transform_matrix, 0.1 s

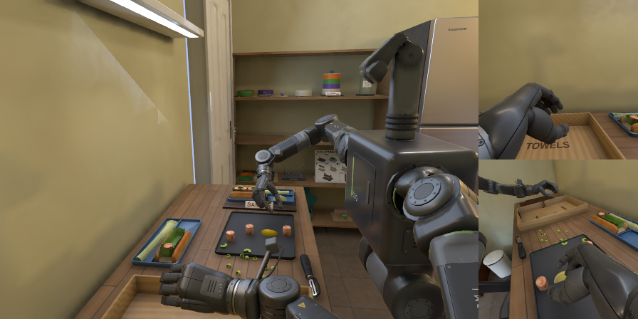R 265 -312 952, -51 48 -71, 69 72 0, 23, tips 15 21 124, 15 73 125, 6 43 74, -10 41 66, -22 39 60. L 487 181 1003, 58 -58 -57, -79 -22 -58, 29, tips 15 -25 125, 21 -69 126, 4 -69 125, -12 -70 121, -27 -72 109. Base. Camera 334 699 1404, 6 -96 -26, -100 -5 -2
right matrix: -0.514 0.690 -0.510 0.265 0.492 0.724 0.484 -0.312 0.703 -0.002 -0.712 0.952; gripper: 0.023; thumb: 0.015 0.021 0.124; index: 0.015 0.073 0.125; middle: 0.006 0.043 0.074; ring: -0.010 0.041 0.066; little: -0.022 0.039 0.060
left matrix: -0.210 -0.786 0.582 0.487 -0.787 -0.218 -0.578 0.181 0.581 -0.579 -0.572 1.003; gripper: 0.029; thumb: 0.015 -0.025 0.125; index: 0.021 -0.069 0.126; middle: 0.004 -0.069 0.125; ring: -0.012 -0.070 0.121; little: -0.027 -0.072 0.109
base: 0.000 0.000 0.000

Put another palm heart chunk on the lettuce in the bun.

right matrix: -0.515 0.690 -0.509 0.263 0.492 0.724 0.483 -0.310 0.702 -0.002 -0.712 0.951; gripper: 0.024; thumb: 0.015 0.019 0.124; index: 0.015 0.075 0.125; middle: 0.006 0.044 0.073; ring: -0.010 0.041 0.065; little: -0.021 0.039 0.060
left matrix: -0.210 -0.786 0.582 0.487 -0.787 -0.217 -0.578 0.181 0.580 -0.579 -0.573 1.003; index: 0.021 -0.069 0.125; middle: 0.004 -0.068 0.125; ring: -0.012 -0.069 0.121
